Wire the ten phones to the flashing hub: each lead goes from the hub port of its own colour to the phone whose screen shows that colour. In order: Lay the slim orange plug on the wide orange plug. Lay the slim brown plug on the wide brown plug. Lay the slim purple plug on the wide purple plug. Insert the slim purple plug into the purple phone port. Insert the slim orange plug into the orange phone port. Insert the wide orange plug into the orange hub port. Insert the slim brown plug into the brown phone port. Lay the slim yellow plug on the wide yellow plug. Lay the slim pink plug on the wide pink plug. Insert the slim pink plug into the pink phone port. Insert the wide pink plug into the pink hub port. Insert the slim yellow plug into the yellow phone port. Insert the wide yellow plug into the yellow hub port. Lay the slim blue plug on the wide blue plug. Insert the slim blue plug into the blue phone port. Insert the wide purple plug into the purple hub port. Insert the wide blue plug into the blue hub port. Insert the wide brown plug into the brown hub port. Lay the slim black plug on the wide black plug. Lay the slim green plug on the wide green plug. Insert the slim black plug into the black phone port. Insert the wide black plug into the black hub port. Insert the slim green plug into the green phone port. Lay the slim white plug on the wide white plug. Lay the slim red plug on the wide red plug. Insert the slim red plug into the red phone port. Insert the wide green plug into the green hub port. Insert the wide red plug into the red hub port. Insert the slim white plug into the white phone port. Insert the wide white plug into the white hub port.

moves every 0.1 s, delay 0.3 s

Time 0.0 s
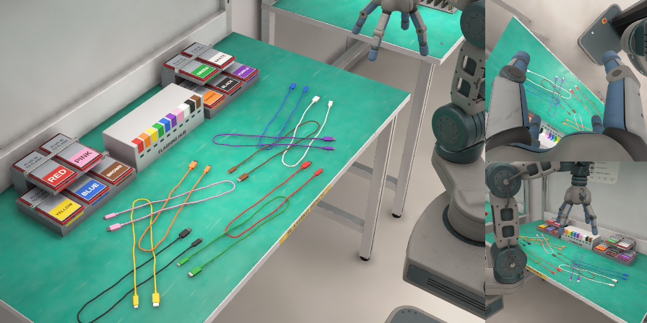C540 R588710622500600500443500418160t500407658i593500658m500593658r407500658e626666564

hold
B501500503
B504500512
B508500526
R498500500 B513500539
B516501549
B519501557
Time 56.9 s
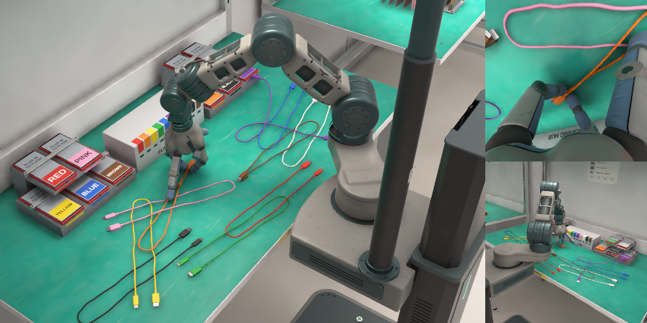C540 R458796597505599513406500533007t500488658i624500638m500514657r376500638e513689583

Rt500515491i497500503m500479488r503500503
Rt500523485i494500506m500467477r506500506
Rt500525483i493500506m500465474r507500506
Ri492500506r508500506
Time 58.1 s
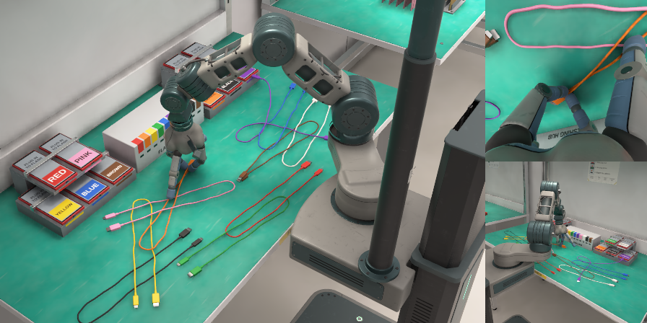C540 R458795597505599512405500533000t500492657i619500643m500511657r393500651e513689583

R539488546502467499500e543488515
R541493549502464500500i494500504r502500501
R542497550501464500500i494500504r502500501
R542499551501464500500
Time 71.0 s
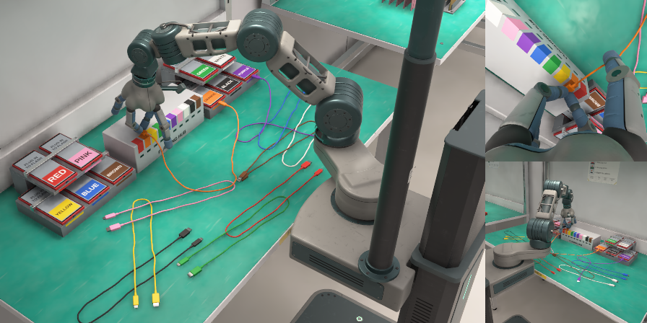C540 R427769607485598510444500417000t500493656i595500657m500508658r406500657e506688587

R503503498507500510500
R503504498509500512500t500517489m500473481
R503504498510500513500t500520486m500469476
R504505498509500513500t500523484m500465472
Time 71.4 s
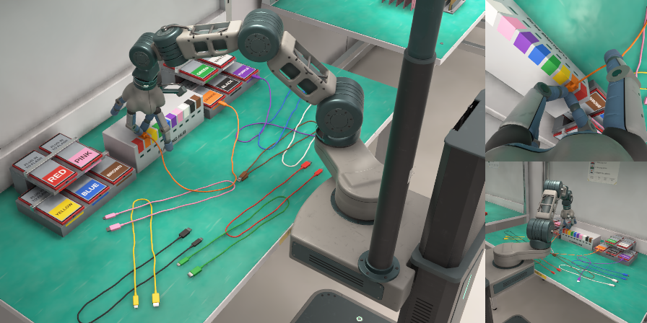C540 R427771607481598512444499417000t500492657i597500656m500508657r404500656e507687586

R503505498508500511500t500526481m500462467
R502505498506500507500t500529478m500459462
R501504499t500530477m500457460
hold
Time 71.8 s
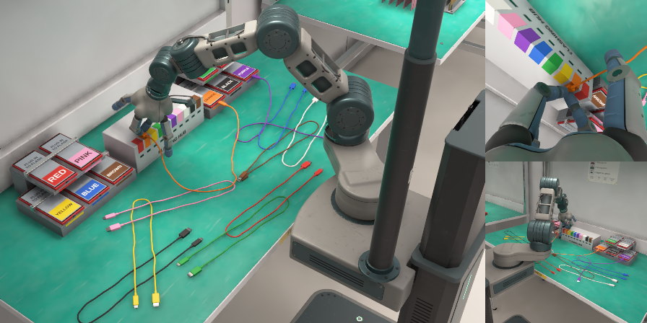C540 R428771607463590524444499417000t500492657i597500656m500508657r403500656e517683583

hold
R507497495
R516492490
R526492482500500499500
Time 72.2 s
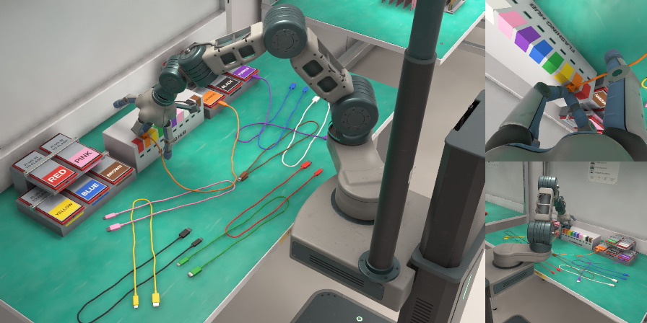C540 R428771606457586529444500417000t500492657i597500656m500508657r403500656e519682581

R532500477499500499500t500528479m500459463
R530512478498500498500t500523484i499500500m500465472r501500500
R524522484498500497500t500522485m500466473e509502495
R512527491499500497500t500520487m500470477
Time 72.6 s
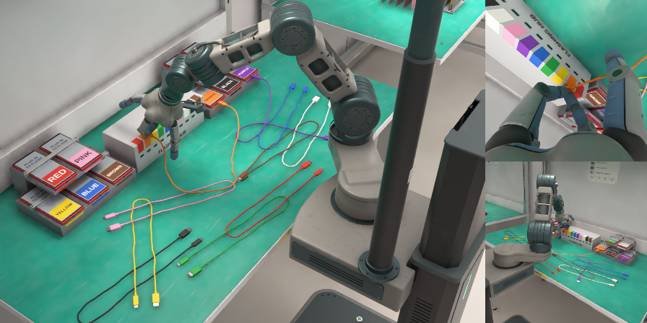C540 R434769602458586529444500417000t500493656i597500656m500508657r403500656e525679580

R503526498t500514492i499500501m500477485r501500501
R499520500r499500500
R499512501i501500500
R500505500
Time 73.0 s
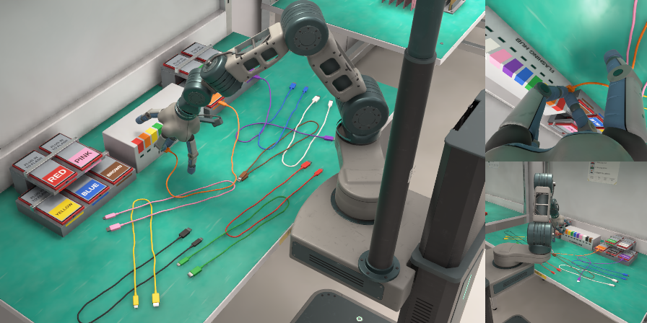C540 R444775596460588527444500417000t500492656i596500656m500508657r404500656e529679577

hold
R500501500
hold
hold
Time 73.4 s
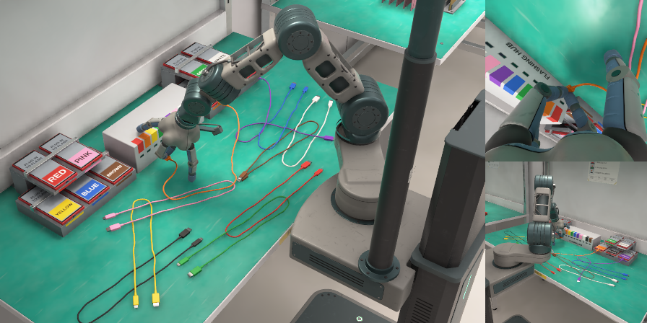C540 R444782596461588527444500417000t500493657i596500657m500508658r404500657e526681577

hold
R491500507498499501500
R482500513497499502500
R482500513498499502500
R487500509499499501500
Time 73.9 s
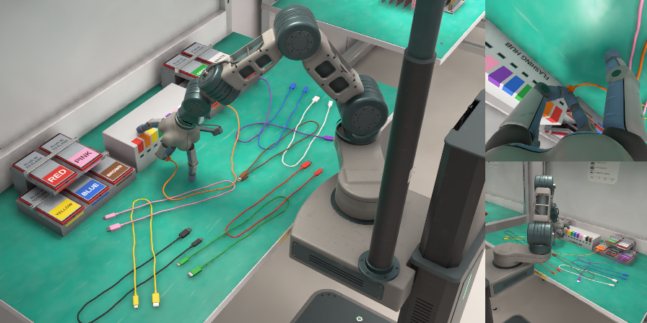C540 R444783596461588527444500417000t500493657i596500657m500508658r404500657e526681577

R492499506
R495499504
R497500502
Rt500516490i501500499m500475482r499500499
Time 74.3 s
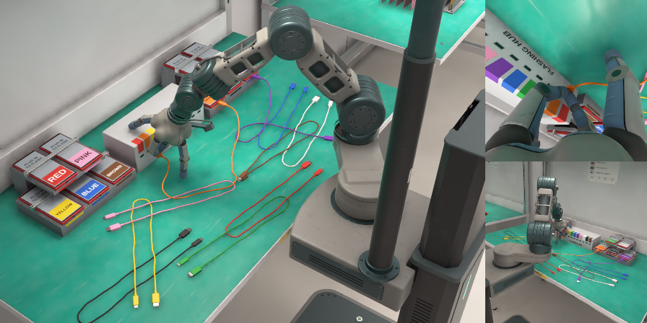C540 R437783600459588524445497416000t500493657i596500657m500508658r404500657e522683581

Rt500519488m500470478
Rt500522485m500466473
Rt500526481m500461466
Rt500529478m500458461
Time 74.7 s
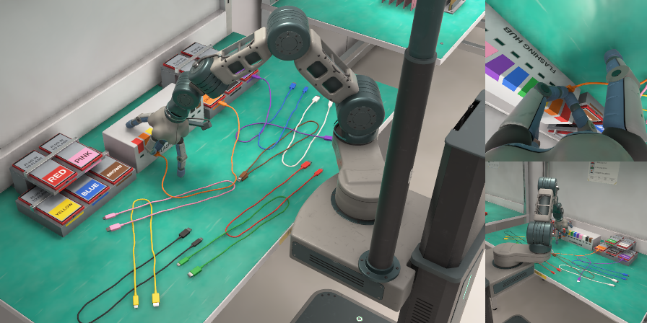C540 R436783601459588523445497416000t500493657i597500656m500508658r404500656e521683581

Rt500530476m500456458
hold
hold
hold
R498500502499499501500
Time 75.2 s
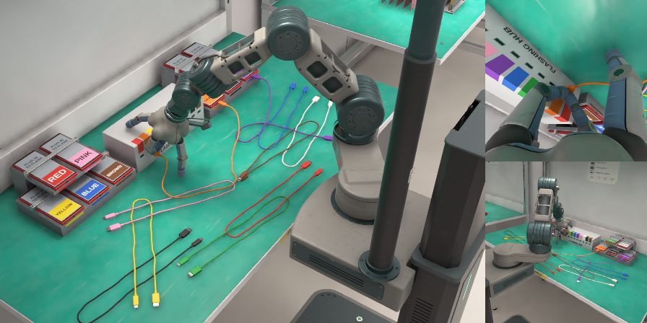C540 R436783601459588523445497416000t500493656i597500656m500508658r403500656e521683581

R497500503
R496500504498499502500
R495500504498499502500
hold
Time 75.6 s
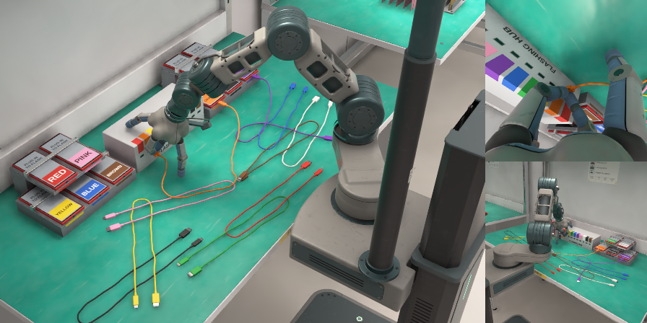C540 R436783601459588523446496416000t500493656i597500656m500509658r403500656e521683582

hold
R496500504498498504500
R497500505495497506500
hold
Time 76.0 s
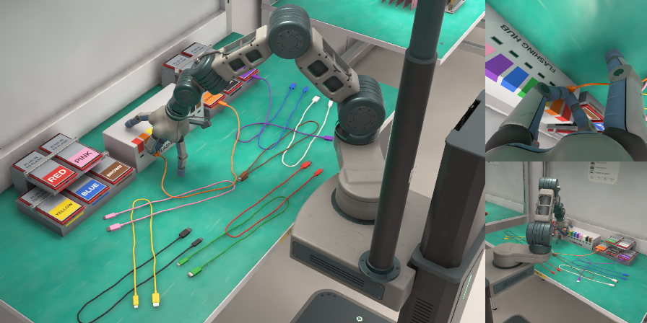C540 R436783601458588519447493415000t500494656i597500656m500509658r403500656e522684583

R498500501499499502500
R498500501
hold
hold
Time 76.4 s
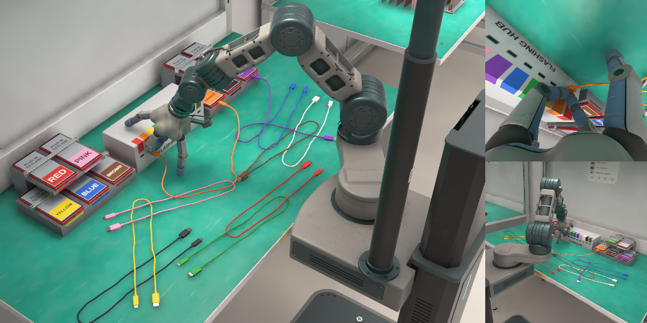C540 R435783602453587514450487415000t500494656i597500656m500509658r403500656e524683585

R502500498
R507501494
R513501489503502498500
R514499487506504495500
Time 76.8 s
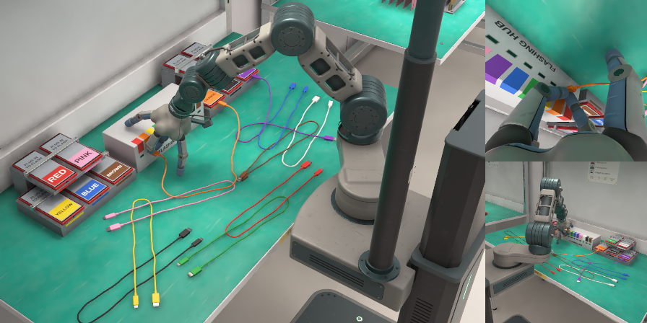C540 R435783602453587514450487414000t500494656i597500656m500509658r403500656e524683586

R510500489506504495500t500526480i499500500m500458462
R507500493505503496500t500529478m500455457
R505500497503502498500t500525482i498500501m500460465r502500501
R502499497t500520487i495500502m500466474r505500502
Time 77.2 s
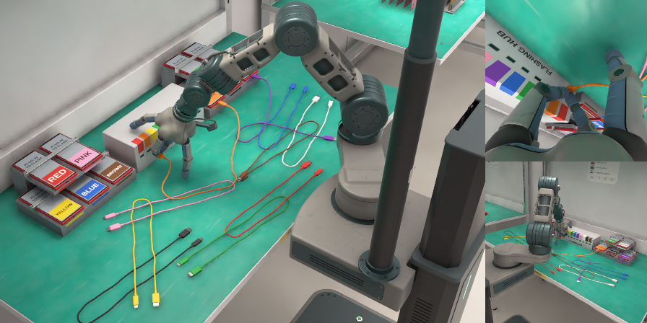C540 R439783599454587517448490415000t500494656i597500656m500509658r403500656e525682582

R501500499t500515491m500473481r506500502
Rt500513492i499500501m500476483r502500501
Ri502500500m500476484r498500500
hold
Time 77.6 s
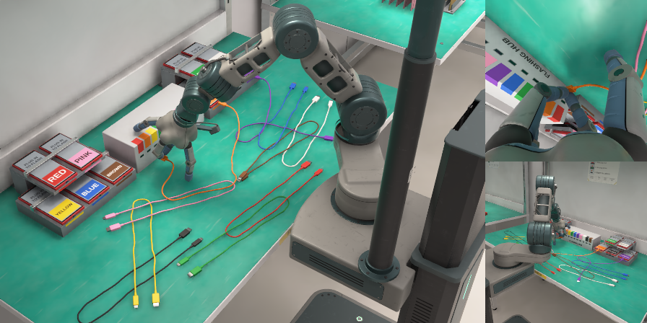C540 R442783597459588524445497417000t500494656i595500657m500509658r405500656e525681579

Rt500514492i503500499r497500499
hold
R499500502
R493501508497498502500
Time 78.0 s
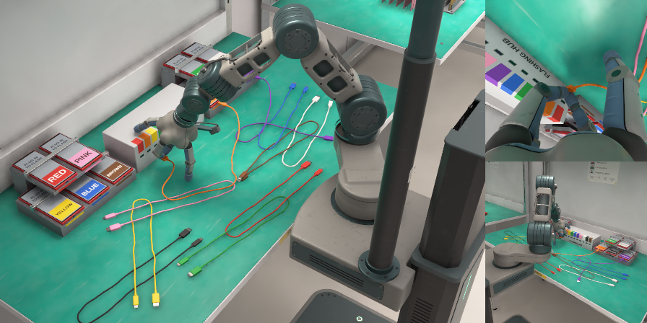C540 R442783597459588524445497417000t500493656i595500657m500509658r405500657e525681579

R486502513494496504500
R487501513494497504500t500516491i501500499m500474482r499500499
R491500508t500519488m500470477
R494500504499499501500t500518488i499500500m500470478r501500500
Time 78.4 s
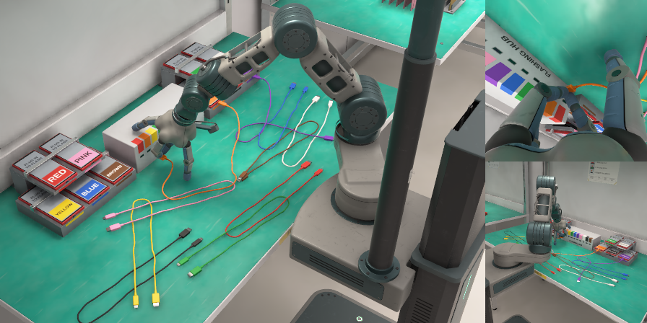C540 R441783598458588523446496416000t500493656i596500657m500509658r404500656e525681580

R495500503t500514491m500476484
hold
Rt500517489i501500500m500471479r499500500
Rt500520487m500467475
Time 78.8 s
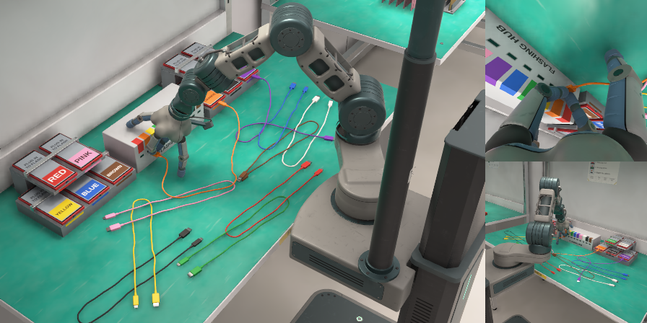C540 R436784602454588516449489415000t500493656i596500656m500509658r404500656e523683584

Rt500519487i501500500m500468476r500500501
Rt500514491i498500501m500475483r502500501
Ri499500500m500476484r501500500
hold
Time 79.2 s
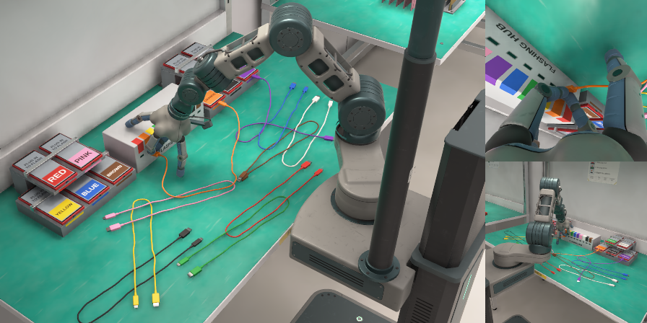C540 R436783602454587516449489415000t500494656i597500656m500509658r403500656e523683585

Rr499500499
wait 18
R498500501501500500500
R496500502502501499500
R495500503502502499500t500515490i501500500m500474481r499500500
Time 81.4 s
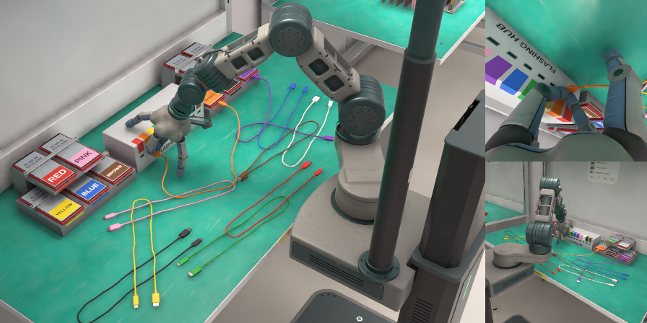C540 R436783602454587516449489415000t500494656i596500656m500509658r403500656e523683585

R495501503502502499500t500518488m500469477
R497500502501501499500t500513492i499500500m500476484r501500501
Ri499500500r501500500
Rt500517489m500471479
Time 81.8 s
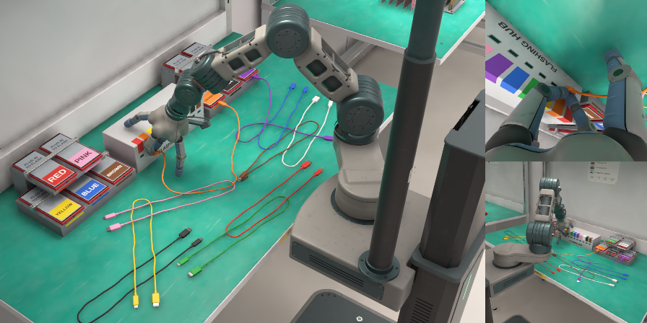C540 R434783603456588519447492415000t500494656i597500656m500509658r403500656e521684584

Rt500520487i501500500m500467475r499500500
Rt500524483m500461468
R502500499t500522485m500464471r500500501
R504500497t500522484m500463470r501500500
R506500495t500518488i498500501m500469477
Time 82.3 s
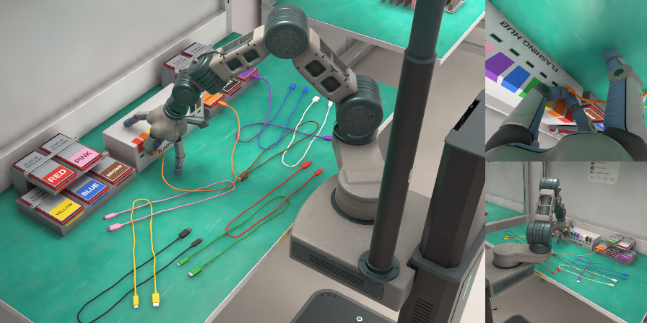C540 R434783603457588520447492416000t500494656i596500656m500509658r403500656e520684584

R507500495t500513492m500476484
R511500493i499500500r501500500e511498497
R514500491499499501500
R513499492
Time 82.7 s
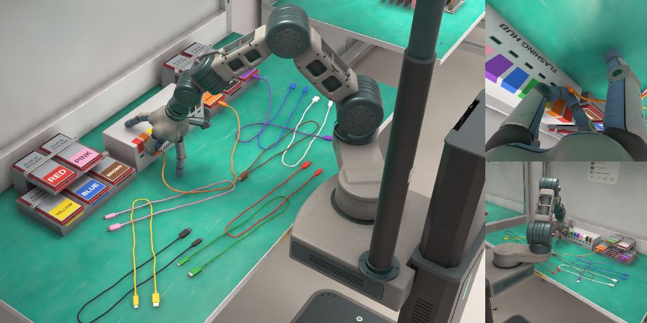C540 R435783602456588520447492416000t500494656i597500656m500509658r403500656e522683583

R508500494499499501500i501500499r499500500
R504501496
hold
hold
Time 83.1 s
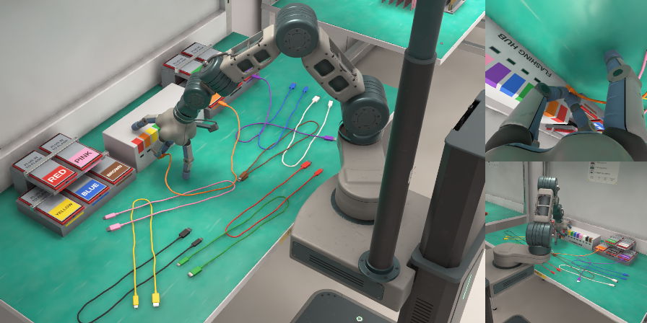C540 R441783599455587519448491415000t500494656i596500656m500509658r405500656e526682582

hold
hold
R500489500
R499478501500500499500
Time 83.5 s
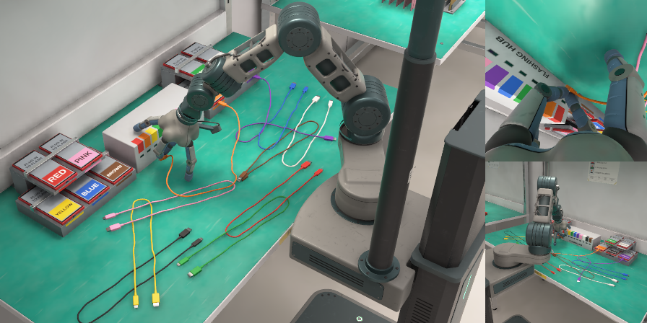C540 R442783598455587518448491415000t500494656i596500656m500509658r403500656e527681582

R494468504501501498500
R487466508503502497500
R478474514505503496500t500515491i501500500m500474482
R473487517505504495500t500518488m500469477r499500499
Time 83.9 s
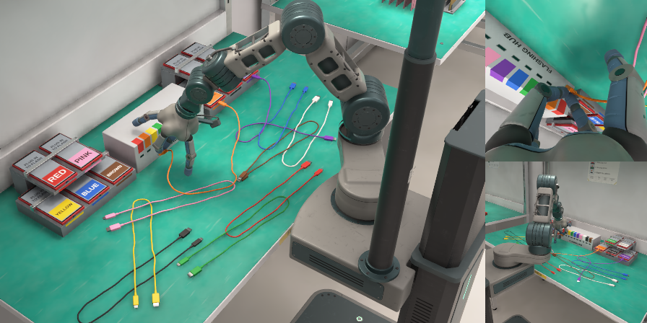C540 R441777598455588518448491415000t500494656i596500656m500509658r403500656e529680582

R476498516t500521485m500465472
R483503511502501499500t500523483m500462468
R491503507t500525481m500460464
R495502503t500527478m500457459
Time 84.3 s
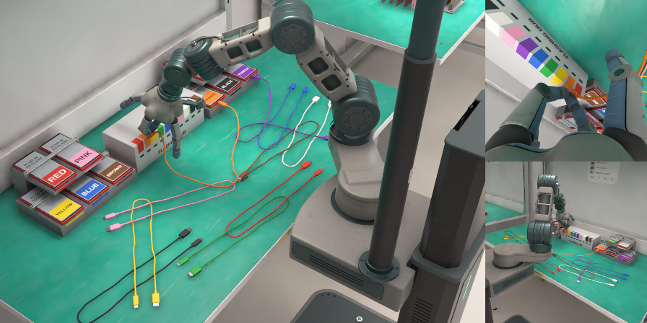C540 R433768603461589524444498417000t500494656i597500656m500508658r403500656e523680581

R498501502
hold
Rt500527479
Rt500524481i496500502m500460463r504500502
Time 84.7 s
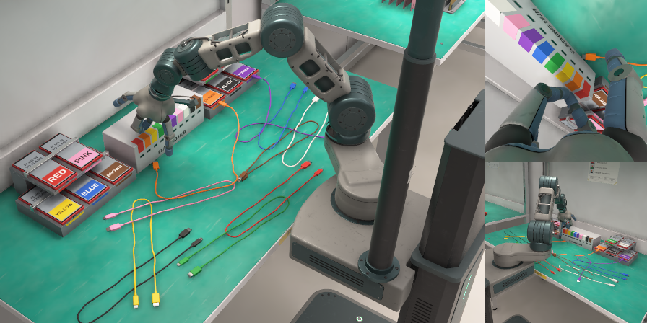C540 R428769607462589526444500417000t500496655i597500656m500507657r402500655e518682582

R500501499t500519485i492500503m500466471r507500503
R499504499t500513490i492500503m500474479r508500503
R499508499500500501500t500508494i492500503m500482487r508500503
R500507499501500503500t500502498i492500503m500492494r508500503
R501503499503500504500t500496501i496500501m500501499r504500502
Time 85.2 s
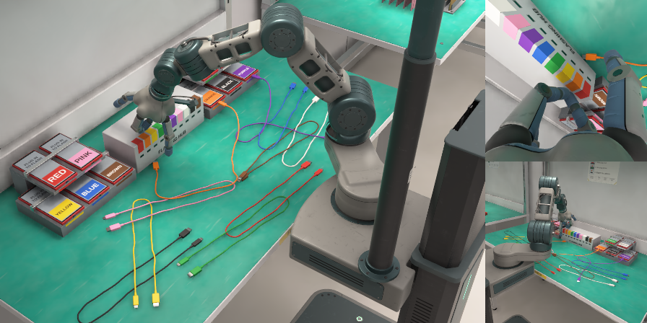C540 R428769607462589526444500417000t500496655i596500657m500507657r404500656e518682582

R501499500502500503500i509500496r491500497
Rt500495503i539500478m500503502r462500478
Rt500496502m500503502
Rt500498502m500501502
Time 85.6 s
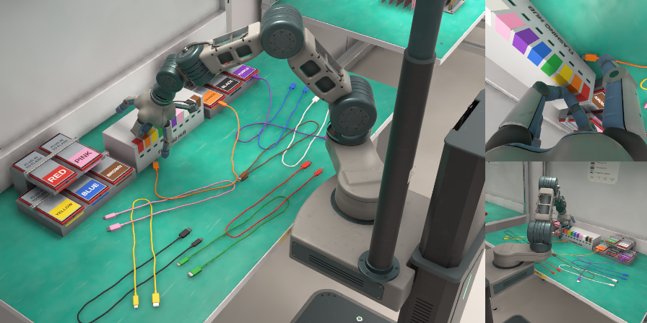C540 R428772607460587527444500417000t500493655i586500660m500508656r414500660e518683581

Rt500501500m500499500
Rt500502500m500497500
R501499499t500499500m500500499
R507494496t500510493i499500501m500483489r502500502
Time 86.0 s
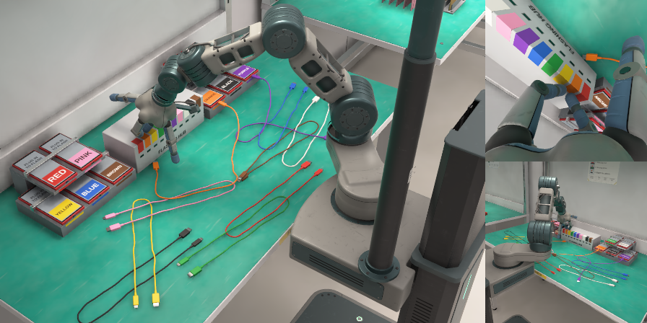C540 R428772607458586528444500417004t500487657i621500641m500511658r379500641e519682581

R515489491t500522484i496500504m500467473r506500505
R525491483t500529478i493500506m500460462r507500506
R532500478500500499500t500522484i493500506m500467471r507500505e525491492
R530512478499500498500t500516489i493500505m500475480r507500505e519496492
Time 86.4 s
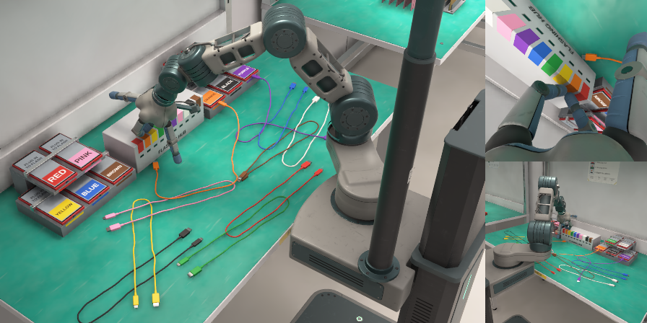C540 R429771606458586528444500417000t500490656i624500639m500506655r377500639e520682581

R524522483498500497500t500510493i493500505m500483487r507500505
R512527491t500504497i493500505m500491493r507500505
R503527497t500498500i493500505m500500499r507500505
R499520500t500496502i493500505m500505502r507500504
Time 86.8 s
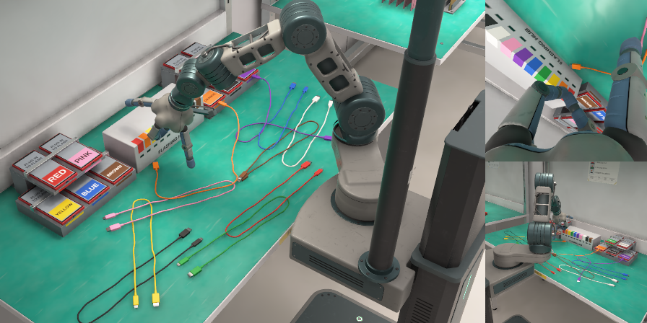C540 R441771598459587528444500417000t500492654i616500645m500505654r385500646e529678578

R499512500i496500502r506500503
R499505500t500503498i503500498m500495496r501500500
R499502500t500517489i506500496m500476482r497500498
Rt500527480i501500499m500463466r498500499
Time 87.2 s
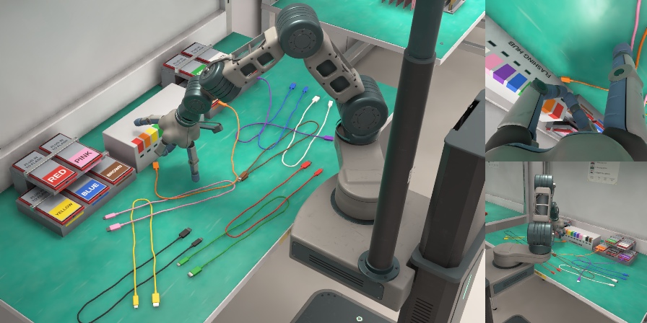C540 R444781596460588527444500417000t500489655i608500651m500507654r393500651e527680577

Rt500523483i497500502m500467470r506500503
Rt500517488i493500504m500475479r508500504
Rt500511492i493500504m500482486r508500504
Rt500505496i492500504m500490492r508500504
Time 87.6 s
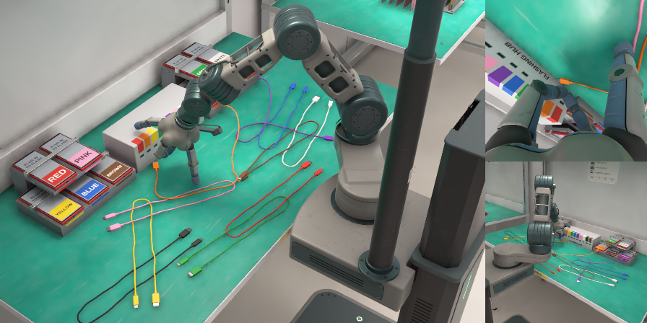C540 R444783596460588527444500417000t500492653i610500649m500504652r394500651e526681577

Rt500499500i492500504m500499499r508500503
Rt500494503i492500504m500508504r508500503
Ri499500500r498500499
Ri505500497r489500495
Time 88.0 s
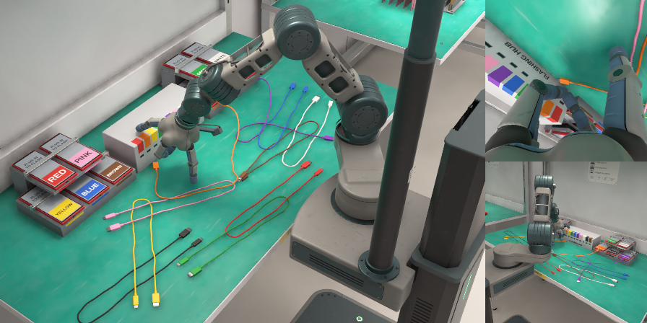C540 R444783596460588527444500417000t500490653i602500654m500504652r403500656e526681577

Rt500513493i511500494m500483489r485500493
Rt500525483i508500496m500465472
Rt500528480i502500499m500462465r498500499
Rt500523483i496500502m500468470r505500503
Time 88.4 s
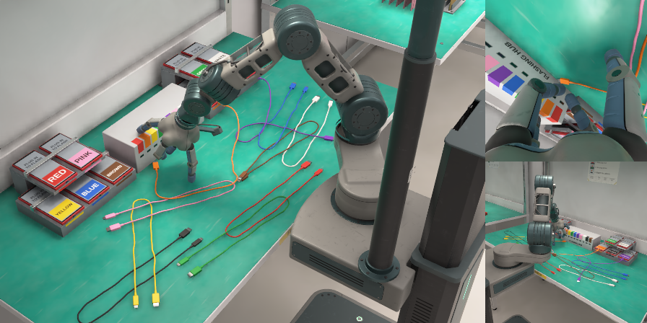C540 R444783596460588527444500417007t500485656i598500656m500511655r404500656e526681577

Rt500518487i492500504m500474476r508500504
Rt500513491i498500501m500480483r502500501
Rt500498499i511500493m500500496r488500493
Rt500483504i521500486m500521505r481500488
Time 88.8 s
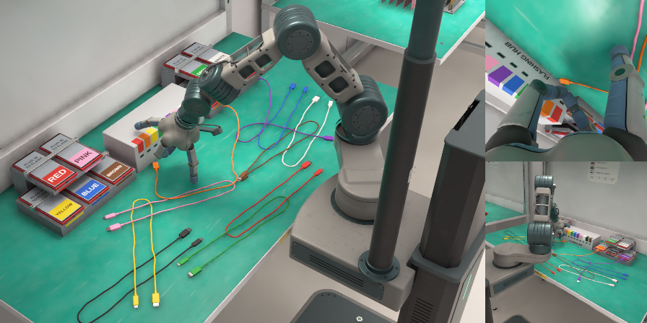C540 R444783596460588527444500417000t500491653i604500653m500503651r397500653e526681577

Rt500480505i520500486m500526506r485500490
Rt500485504i514500489m500521506r487500490
Rt500496502m500509503r491500493
Rm500501501
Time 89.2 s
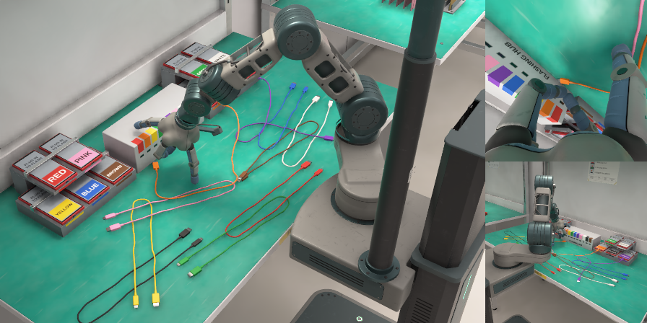C540 R444783596460588527444500417003t500486653i610500649m500508651r390500649e526681577

Rt500503500i501500499m500498501
Rr499500499
Rt500502500m500498500
Rm500498500
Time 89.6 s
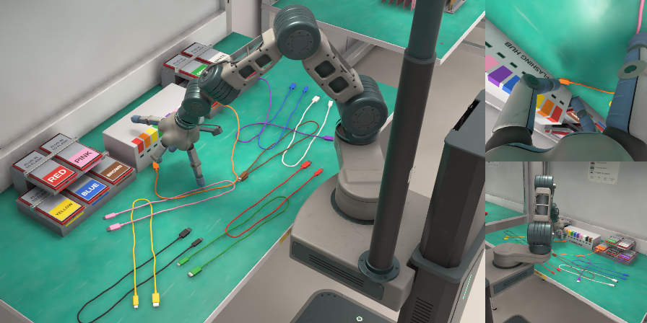C540 R444783596460588527444500417036t500472658i624500638m500528657r378500640e526681577

Rt500501500
Rt500501500
Rt500501500m500499500
R502495499t500501500m500499500
R505488497500500499500
R510484493498500496500t500501500m500499500
R514484490495500492500
